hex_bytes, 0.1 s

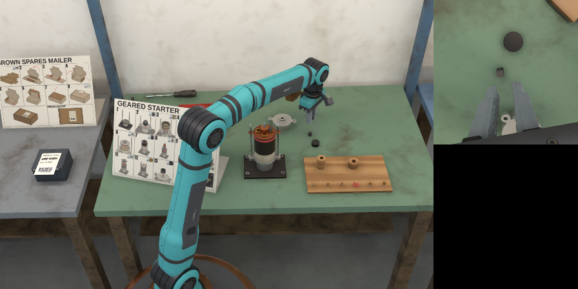R 280 1292 1505, 0 100 0, -65 -1 -76, 18. Base. Camera 1391, -5 68 73, 100 7 0

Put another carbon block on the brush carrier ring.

8027F683A8077FF801D6B800800800
